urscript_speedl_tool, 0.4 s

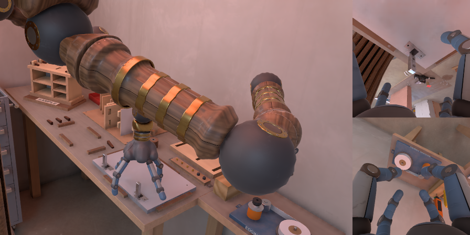R 344 530 842, 30 95 9, -33 1 94, 65, tips 0 -43 179, 43 0 179, 0 43 179, -43 0 179. L -67 749 1020, 0 98 -19, 77 12 63, 171, tips 0 95 179, 146 0 157, 0 -96 179, -146 0 158. Base. Camera 822, 4 41 91, 99 -10 0

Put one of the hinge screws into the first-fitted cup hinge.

speedl(in_tool([0.000, 0.000, 0.000, 0.00, 0.00, 0.00]), a=5) # right
rq_move(169) # right
set_thumb([0.000, 0.000, 0.000]) # right
set_index([0.000, 0.000, 0.000]) # right
set_middle([0.000, 0.000, 0.000]) # right
set_ring([0.000, 0.000, 0.000]) # right
speedl(in_tool([-0.004, -0.002, -0.036, 0.00, 0.00, 0.00]), a=5) # left
rq_move(68) # left
set_thumb([0.000, -0.021, 0.001]) # left
set_index([0.000, 0.000, 0.000]) # left
set_middle([0.000, 0.040, 0.000]) # left
set_ring([0.000, 0.000, 0.000]) # left
set_base([0.000, 0.000, 0.000])
